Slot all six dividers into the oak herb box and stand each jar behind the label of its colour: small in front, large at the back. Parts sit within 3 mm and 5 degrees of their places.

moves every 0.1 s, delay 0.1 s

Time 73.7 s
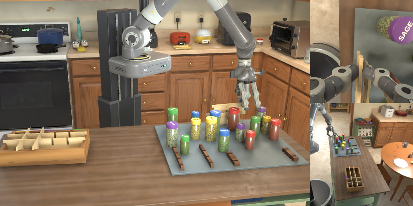C520 R602641627502599489517489402000t500486675i530606671m500508677r470611668e538505664

R459462487500495501500i500501499r500492505
R446472482500493501500i500497502r500492505
R440481480500491501500i500495503r500493504
R437488480500489502500
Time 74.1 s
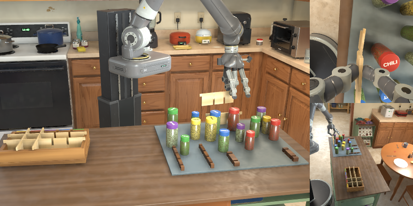C520 R582626621504599488526488404000t500486675i530607671m500508677r470602673e519492665

R435493480500487502500
R435496480500486502500i500498501r500498501
R435497480500485502500
R435498480500484502500
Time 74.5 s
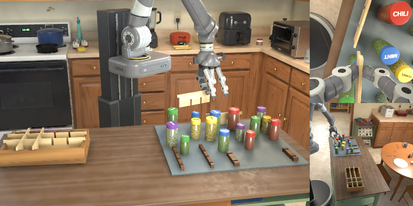C520 R554623611504599489545488412000t500486675i530603673m500508677r470598675e501485665

R436499480500483502500i500498501r500499500
R437499480499482502500
R438498480499482502500
R440498481499482502500i500498501r500498501
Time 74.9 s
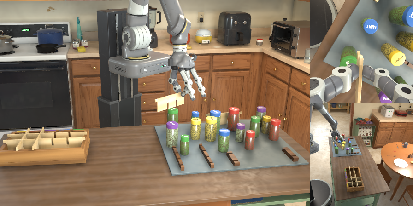C520 R525623602506599489567488427000t500486675i530601674m500508677r470597676e488482667

R441499481499483502500
R441499481499483501500
R441499482500482501500
R440498481499482502500
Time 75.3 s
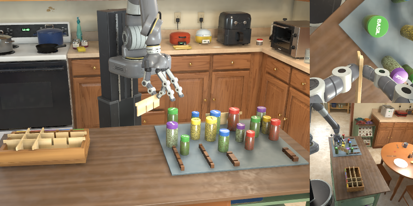C520 R499622594508599490584488448000t500486675i530600675m500508677r470595676e481481667

R440498480499483502500
R438499481499483502500
R436499480499483501500
R435499479499483501500
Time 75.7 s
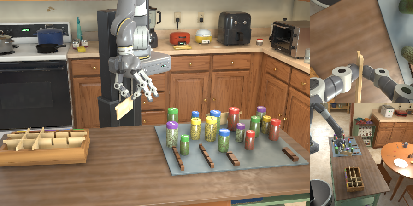C520 R471621585510599491595488473000t500486675i530599675m500508677r470595677e477482661

R435499479498484501500
R436500480498486501500
R436502480499487501500
R437506480499489501500
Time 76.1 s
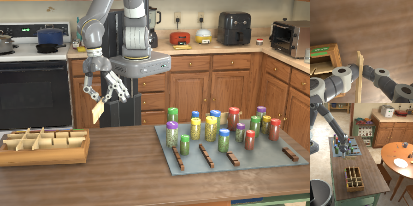C520 R443621576512599492599488496000t500486675i530599675m500508677r470595677e470486648

R439511481499491501500
R448514484499493501500
R463517489499496501500
R479518493499498501500
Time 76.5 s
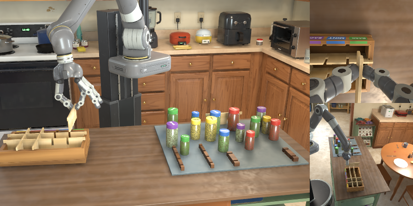C520 R418626568512599494599488509000t500486675i530599675m500508677r470595677e458495634

R492514497
R498508500
R500503500
hold
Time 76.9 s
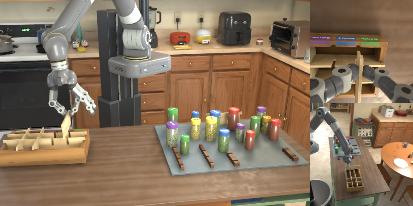C520 R414632567512599493599489510000t500486675i530599675m500508677r470595677e454499629

hold
hold
R502504500499500501500
R503508499
R502510499
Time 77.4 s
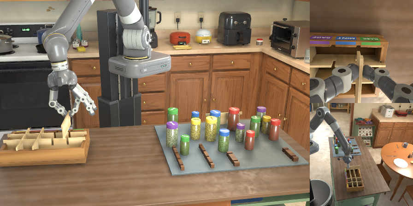C520 R414633566511599493599490510000t500486675i530599675m500508677r470595677e454499629

R500511500
R500512501
R500511500
R500508501
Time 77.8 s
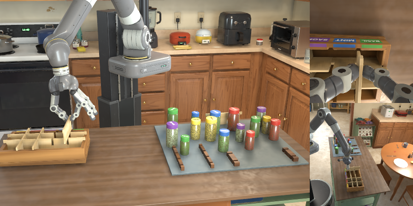C520 R414638566511599492599490510000t500486675i530599675m500508677r470595677e453501627

R500505502
R500502502
R500502501501500500500
R500503500503500500500
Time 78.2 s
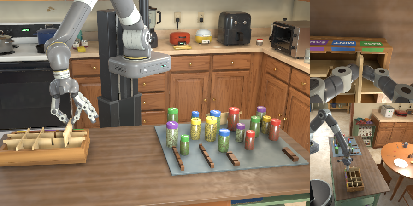C520 R414640567511599492599490510000t500486675i530599675m500508677r470595677e452502626

R500504498504500501500
R500507497504500501500
R501511498503500500500
R500513498502500498500t500520490i500499500m500471484
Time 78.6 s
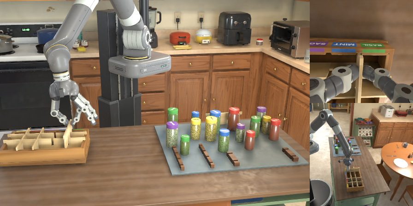C520 R414643566510599497599490510000t500486675i530599675m500508677r470595677e453505622

R499513499501500495500
R499511499500500495500
R500509500500500496500i500497501
R500507500e490504500
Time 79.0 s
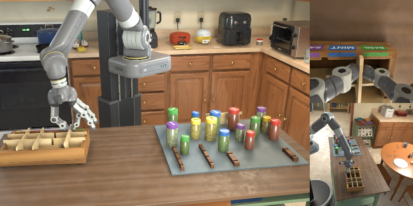C520 R414648566515599500598485509000t500486675i530598675m500508677r470595677e449509619

R500504500e492501502
hold
hold
Rt500515493m500477488
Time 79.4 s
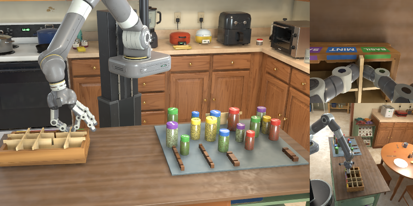C520 R414650566517599500598483509000t500486675i530596676m500509677r470595677e446511619

R500500500t500505498m500492497
Rt500499500m500501500
Rt500498500m500502500
Rt500497500m500503500
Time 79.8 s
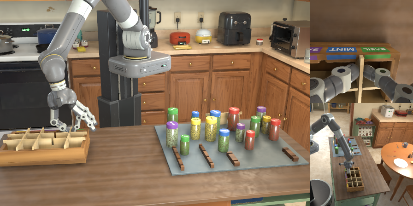C520 R414650566517599500598483509002t500485675i530596676m500511678r470595677e446511619

Rt500496500m500503500
Rt500491501i500514492m500510500r500514492
Rt500493501i500520489m500508500r500520488
Rt500497501i500520488r500521487
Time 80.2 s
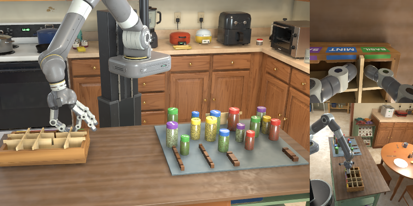C520 R414650566517599500598483509014t500479675i530602673m500517678r470601673e446511619

Ri500515489r500515489
Ri500510492r500511491
Ri500507494r500508494
R500498500
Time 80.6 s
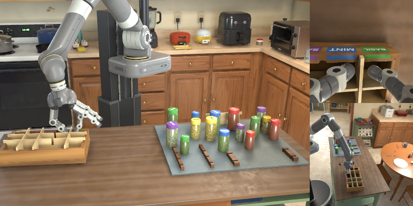C520 R414650566517599500598483509020t500477676i530622659m500520678r470621660e446511619

R500490501i500501499
R502482501i500503497
R511477503500499500500
R523475507501497500500
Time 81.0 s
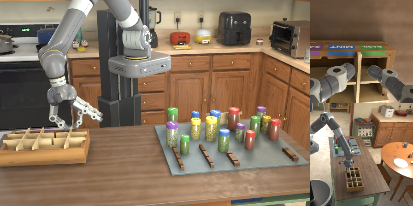C520 R415645566517599499598483510019t500477676i530622660m500520678r470624657e447508621

R540478511501494500500i500504496
R554483515502492501500
R561489517502490501500
R563492518503487500500
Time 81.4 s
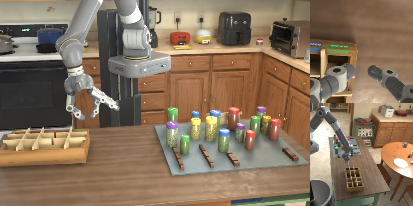C520 R434636572516599502597484519019t500477676i530622659m500520678r470624657e457499629

R563495518503485501500i500503497
R563497518503484501500
R564498518503482501500i500504496
R564498518503481501500
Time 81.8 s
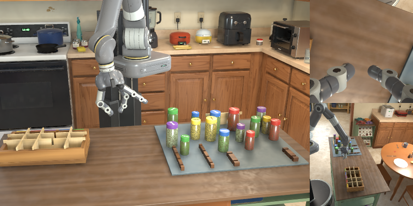C520 R462634580512599509590485541019t500478676i530621660m500520678r470624657e469492636

R564498518503480502500
R564498518503479502500
R564499518503479502500
R563499518503479503500
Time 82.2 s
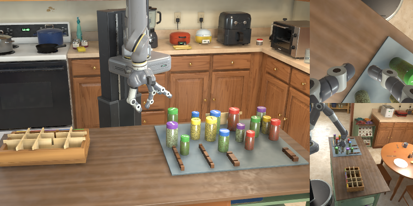C520 R491633589505599516573486567019t500478676i530621660m500520678r470624657e479489641

R563499518502479503500
R564499518502479503500e529504502
R564498519502479503500e531505501
R565498518501479503500
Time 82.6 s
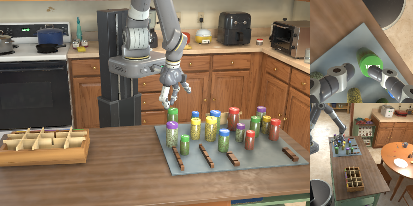C520 R519633597493598519548487587019t500478676i530621660m500520678r470624657e491490642

R564499518501479502500
R564499519501480502500
R564499519500482503500
R564499519499483502500
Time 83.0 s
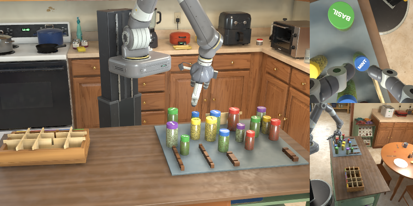C520 R548632606483597516520487597019t500478676i530621660m500520678r470624657e505494641

R564499519499484502500
R562500519500486502500
R560501518500488501500
R556502517499490501500
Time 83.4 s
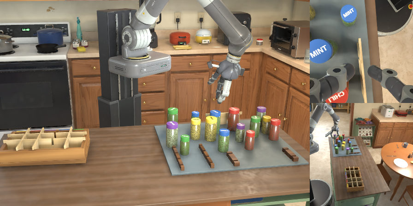C520 R576632614476597511497488599019t500478676i530621660m500520678r470624657e521502641

R544503513499493500500
R531504509500496500500
R518504505
R510504502500499499500
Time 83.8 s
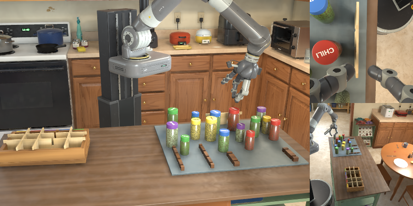C520 R593633620474596508488488599019t500478676i530621660m500520678r470624657e533511642

R504502501
hold
hold
hold
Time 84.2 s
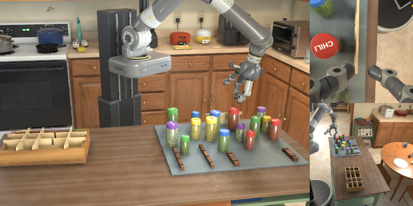C520 R595634620474596508487489599019t500478676i530621660m500520678r470624657e535512642

R500507500
R500515500
R499523499
R499529499
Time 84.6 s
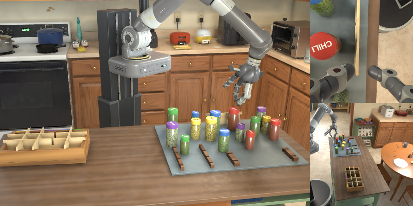C520 R595638620474596508487489599019t500478676i530621660m500520678r470624657e536514641

R499530500
R500525500
R500517500
R500511500
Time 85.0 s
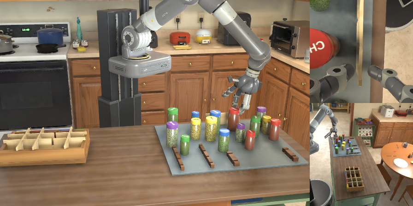C520 R595650620474596508487488598019t500478676i530621660m500520678r470624657e540520638

hold
R500501500
hold
hold
Rt500506500i500503497m500495500
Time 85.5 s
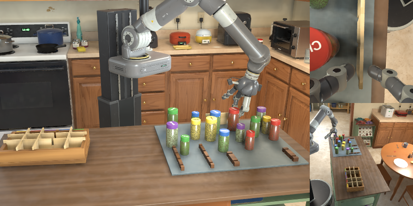C520 R595652620475596508487489599019t500478676i530621660m500520678r470624657e541522637

hold
Rm500495500
Rt500506500m500495500
Rt500506500m500495500
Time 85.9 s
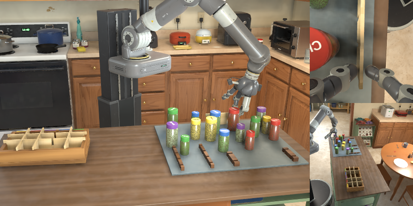C520 R595652620475596508487489599009t500483676i530621661m500516678r470624657e541522637

Rm500495500
Rm500498500
Rt500507496i500503498m500488494r500499501
Rt500515492i500499501m500476487r500495504
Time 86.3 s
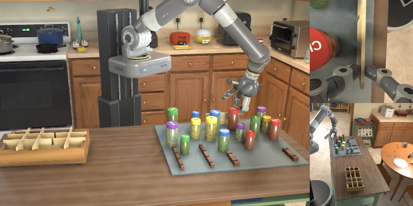C520 R595652620475596508487489599003t500487677i530620661m500513679r470624657e541522637

Rt500521489i500495504m500468482r500492507
R500495500i500492506r500492506
R500486500i500492506r500492506e497492507
R498473500i500492506r500492506
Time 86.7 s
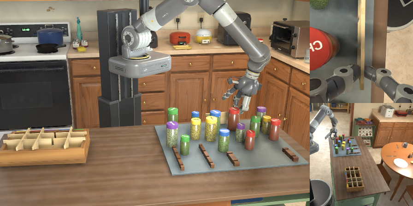C520 R595651620475596508487489599000t500488675i530615665m500511677r470616664e541521638

R497461500i500492505r500492505
R488456494500502501500i500492505r500492505
R473458487500503501500i500495503r500493505
R458466481500505501500i500494503r500492505
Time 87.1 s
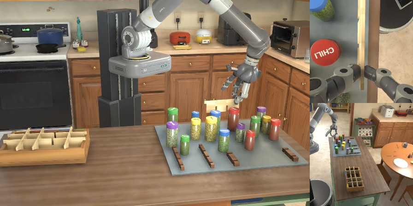C520 R591634618475596508489489599000t500488675i530606671m500511677r470607670e534512641

R447475477500508501500r500495503
R441484473500510501500i500495502r500501499
R439491472501512501500i500495502r500501499
R438495472501514502500i500495502r500499500
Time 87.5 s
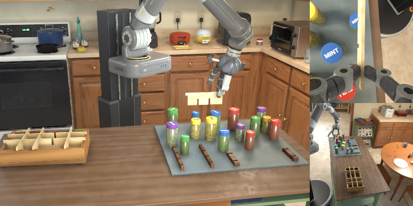C520 R567624607476597510501490599000t500488675i530600674m500511677r470603673e518500643

R438497472500515502500
R439499473500516502500i500497501r500496502
R438500472501516501500
R438500472501517501500r500496502
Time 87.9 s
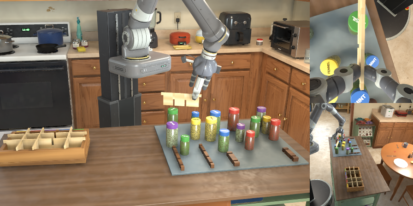C520 R540623595478596517525489596000t500488675i530595676m500511677r470600674e505495641

R438500472500518502500
R439499473500519502500
R439499473501519502500
R438500472501520501500
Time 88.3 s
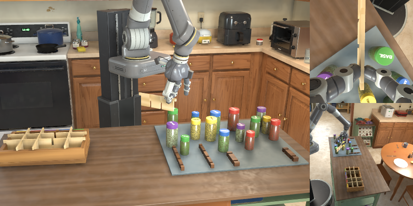C520 R513623583482596523551489585000t500488675i530594676m500511677r470597676e495494637

R438500472500520501500e484506484
R438500473500519502500e485508483
R438500473500519502500e482511480
R438500473501519501500e479514478
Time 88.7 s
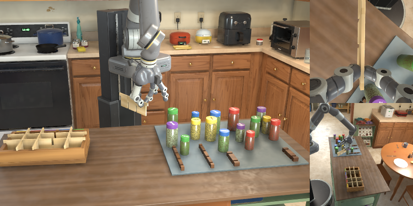C520 R485623570489595529575489566000t500488675i530594676m500511677r470597676e488497630

R438500472501518501500e478516476
R438500473500518501500e477518476
R438500473500517501500
R439500473500516500500
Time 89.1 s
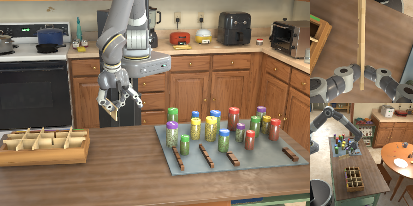C520 R457623558497595533590489541000t500488675i530594676m500511677r470597676e478504619

R438501473500515500500
R438502473500514501500
R439503473500513501500
R443505475500510501500
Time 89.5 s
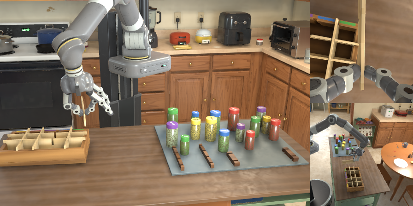C520 R430623545504594533597489519000t500488675i530594676m500511677r470597676e464517608

R448508478500508501500
R455510481499506500500
R465513485499504500500
R475514489500503501500
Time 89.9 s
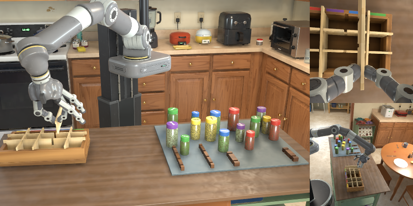C520 R408627536509594533599488507000t500488675i530594676m500511677r470597676e448537599

R487512493
R495509496
hold
R500501500
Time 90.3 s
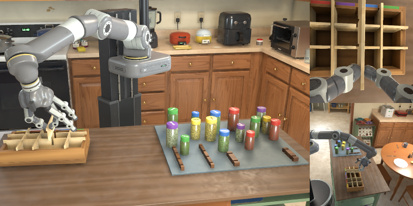C520 R403632533509594533599489505000t500488675i530594676m500511677r470597676e442550596

hold
hold
hold
R501500500
R500504500
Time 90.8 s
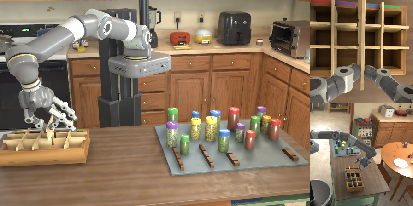C520 R403632533508594533599489505000t500488675i530594676m500511677r470597676e442549596

R500509500
R500512500
R500512500
R500511500
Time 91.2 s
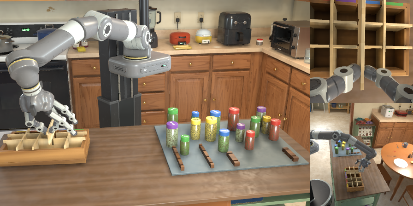C520 R403636533508594533599489505000t500488675i530594676m500511677r470597676e442551596

R500510500
R500508499
R500505498
R500503499
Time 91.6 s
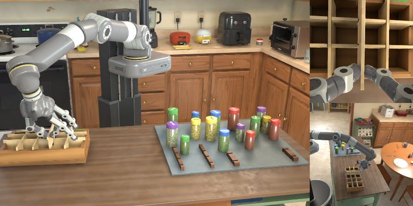C520 R403640533508594533599489505000t500488675i530594676m500511677r470597676e442554595

R500503500499500500500
R500503501497500500500
R500503502496500500500
R500506503496500500500
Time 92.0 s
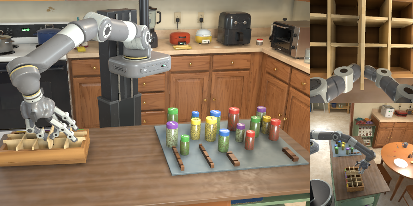C520 R403642533509595530599489506000t500488675i530594676m500511677r470597676e442552596

R500510503497500499500
R499512502498501497500
R499513501499501496500
R499512501500501496500
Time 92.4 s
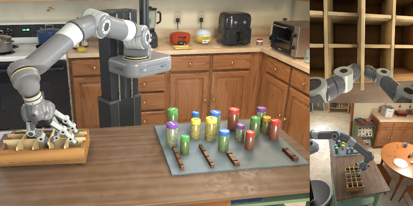C520 R402646534512596527599487505000t500488675i530594676m500511677r470597676e441549597

R500509500500501496500
R500507500
R500504500
R501502500
